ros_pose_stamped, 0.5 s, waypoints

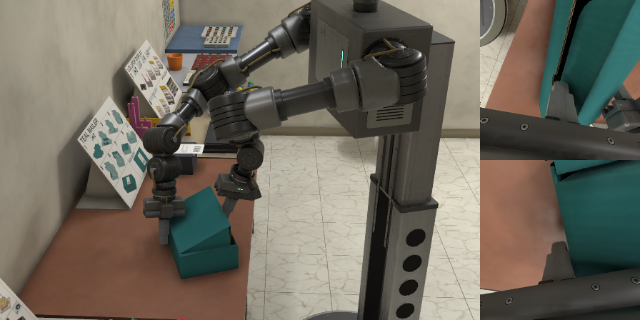R 594 -33 37, 11 26 -96, -99 -8 -13, 0. L 416 -23 101, 34 -10 -93, 94 7 34, 0. Camera 680 1389 1006, -19 -87 -45, -98 22 -1
right_pose: {position: {x: 0.5939, y: -0.0328, z: 0.0371}, orientation: {x: -0.732, y: 0.666, z: 0.049, w: 0.135}}
right_gripper: {position: 0.0000}
left_pose: {position: {x: 0.4158, y: -0.0234, z: 0.1006}, orientation: {x: 0.677, y: 0.713, z: 0.082, w: 0.162}}
left_gripper: {position: 0.0000}

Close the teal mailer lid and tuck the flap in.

right_pose: {position: {x: 0.5935, y: -0.0335, z: 0.0278}, orientation: {x: -0.733, y: 0.665, z: 0.048, w: 0.138}}
left_pose: {position: {x: 0.4148, y: -0.0240, z: 0.0943}, orientation: {x: 0.677, y: 0.713, z: 0.082, w: 0.163}}
left_gripper: {position: 0.0001}
